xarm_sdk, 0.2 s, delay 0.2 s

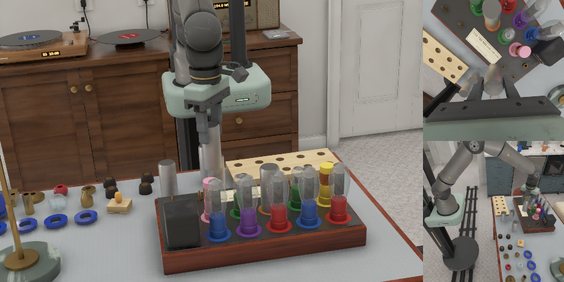R 621 -47 197, 0 0 -100, 77 -64 0, 42. Base. Camera 1767 -186 675, -91 11 -39, 15 99 -7
arm.set_servo_cartesian([621.0, -46.8, 196.7, -179.8, 0.1, 50.1])
arm.set_gripper_position(326)
base.move(0.0, 0.0, 0.0)

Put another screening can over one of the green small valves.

arm.set_servo_cartesian([689.6, -16.6, 247.3, -180.0, -0.1, 50.1])
arm.set_gripper_position(296)
base.move(0.0, 0.2, 0.0)
